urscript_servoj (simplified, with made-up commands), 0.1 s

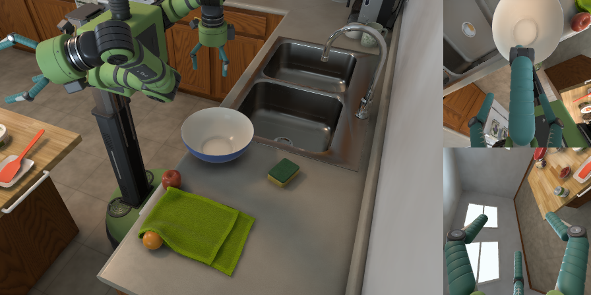R joints 96 7 40 78 31 91 79, 207 -537 503, -87 -39 -31, -12 76 -63, 102. L joints 119 6 -85 81 -62 101 -101, 412 -44 297, 0 0 -100, 0 -100 0, 102. Torso joints 765. Camera 819 -899 873, -29 65 -70, 92 40 -1
right: servoj([1.6835, 0.1196, 0.7001, 1.3647, 0.5403, 1.5863, 1.3837])
right: rq_move(0)
left: servoj([2.0791, 0.1000, -1.4901, 1.4052, -1.0853, 1.7679, -1.7643])
left: rq_move(0)
set_torso([0.765])

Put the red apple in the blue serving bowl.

right: servoj([1.5015, 0.3163, 0.4621, 1.4261, 0.4185, 1.6474, 1.5689])
left: servoj([2.0805, 0.1006, -1.4893, 1.4031, -1.0841, 1.7700, -1.7660])
set_torso([0.764])
